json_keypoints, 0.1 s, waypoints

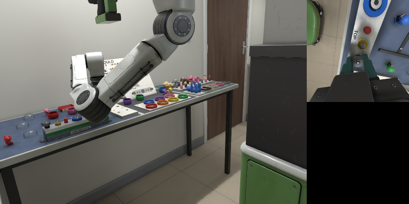R 693 168 875, 0 0 -100, 84 54 0, 29. Base. Camera -286 469 1171, 82 -50 -27, -53 -85 -7
{"arm": {"points": [693.0, 168.4, 995.5, 672.4, 154.9, 875.5, 714.0, 181.6, 875.5]}, "base": [0.0, 0.0, 0.000]}

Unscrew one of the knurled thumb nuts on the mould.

{"arm": {"points": [693.4, 168.5, 995.9, 670.2, 152.7, 875.9, 716.9, 183.9, 876.0]}, "base": [0.4, 0.3, 0.000]}
